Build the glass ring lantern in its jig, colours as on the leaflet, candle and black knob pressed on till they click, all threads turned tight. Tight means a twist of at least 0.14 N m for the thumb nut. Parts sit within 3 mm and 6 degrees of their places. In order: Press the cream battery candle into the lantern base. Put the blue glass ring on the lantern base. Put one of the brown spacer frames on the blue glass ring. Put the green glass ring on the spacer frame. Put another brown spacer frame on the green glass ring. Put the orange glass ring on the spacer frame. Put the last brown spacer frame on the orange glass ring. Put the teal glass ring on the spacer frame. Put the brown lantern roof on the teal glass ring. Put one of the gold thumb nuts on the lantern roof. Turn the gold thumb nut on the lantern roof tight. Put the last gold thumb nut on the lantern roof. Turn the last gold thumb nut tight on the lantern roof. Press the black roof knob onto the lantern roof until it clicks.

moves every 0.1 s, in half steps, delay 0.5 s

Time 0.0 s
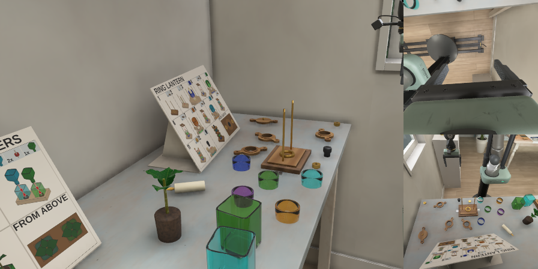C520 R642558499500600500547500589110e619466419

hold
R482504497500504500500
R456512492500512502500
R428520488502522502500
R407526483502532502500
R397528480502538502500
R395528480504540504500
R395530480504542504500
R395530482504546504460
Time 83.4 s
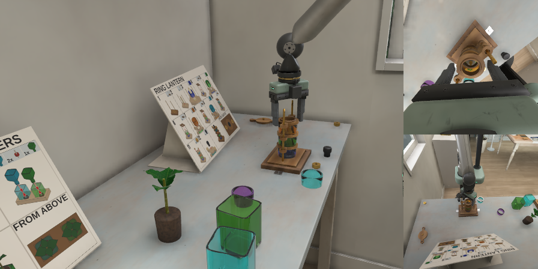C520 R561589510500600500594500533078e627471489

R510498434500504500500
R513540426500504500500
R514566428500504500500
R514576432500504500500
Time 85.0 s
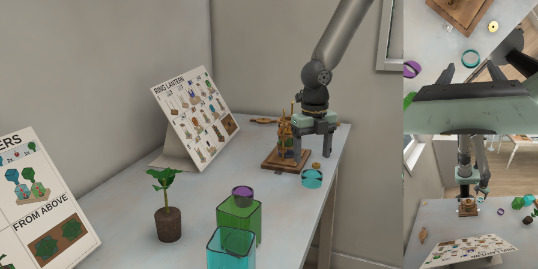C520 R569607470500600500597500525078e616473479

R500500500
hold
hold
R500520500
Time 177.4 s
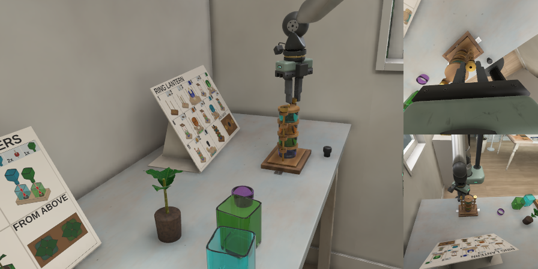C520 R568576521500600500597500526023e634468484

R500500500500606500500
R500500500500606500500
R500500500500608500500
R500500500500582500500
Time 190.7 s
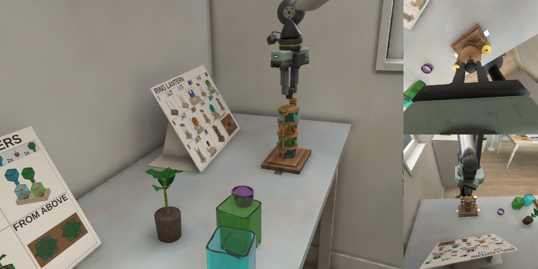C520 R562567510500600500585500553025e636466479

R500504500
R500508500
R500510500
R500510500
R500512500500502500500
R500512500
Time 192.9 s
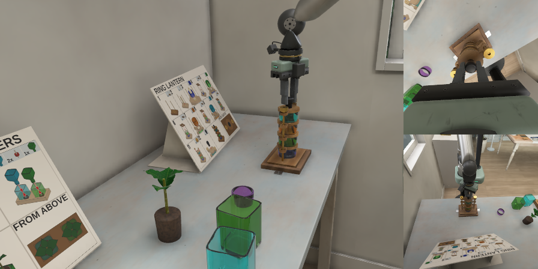C520 R562574510500600500585500552025e633467483

hold
R502502500500500500520
hold
hold
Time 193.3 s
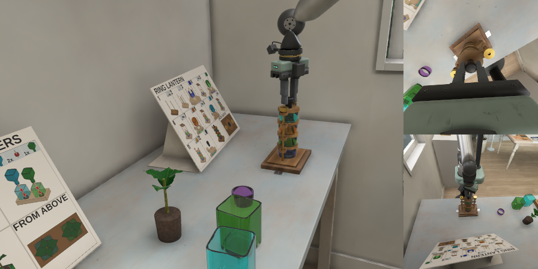C520 R562574510500600500585500552025e633467482

hold
hold
hold
R500476500
R500452498500500500535
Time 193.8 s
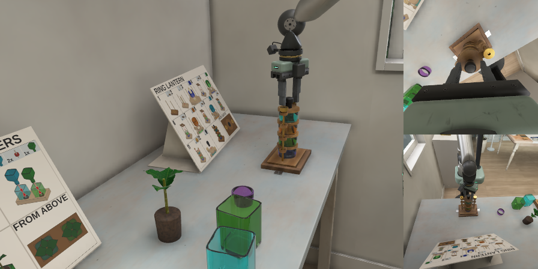C520 R562574510500600500585500552045e633467482

R508432494
R518422491
R539426479
R553440472
R551460474
R539478481
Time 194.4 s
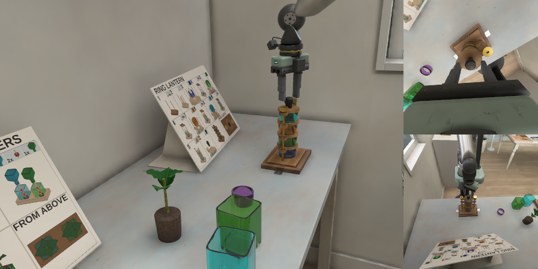C520 R562567510500600500585500552077e637465478

R520492491
R508496496
hold
hold
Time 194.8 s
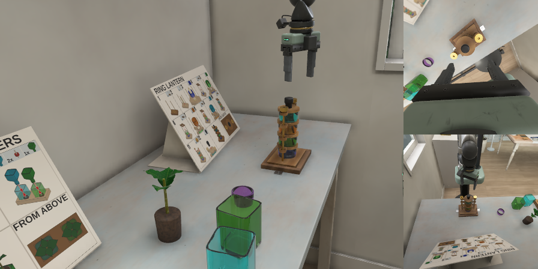C520 R571552505500600500585500552080e648463465

hold
hold
hold
hold
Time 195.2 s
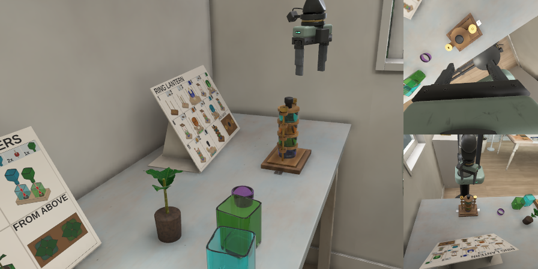C520 R575550503500600500585500552080e651462463

hold
hold
hold
hold
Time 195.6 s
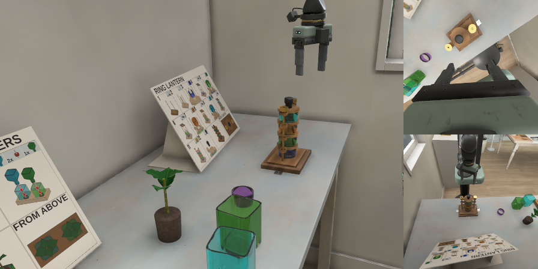C520 R575550503500600500585500552080e651462463

hold
hold
hold
hold
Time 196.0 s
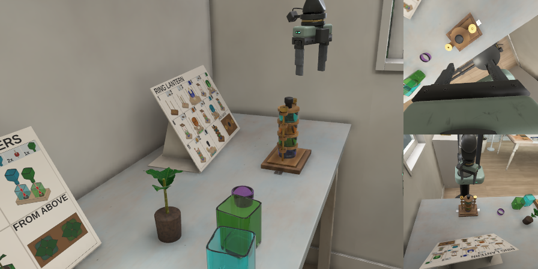C520 R575550503500600500585500552080e651462463

done
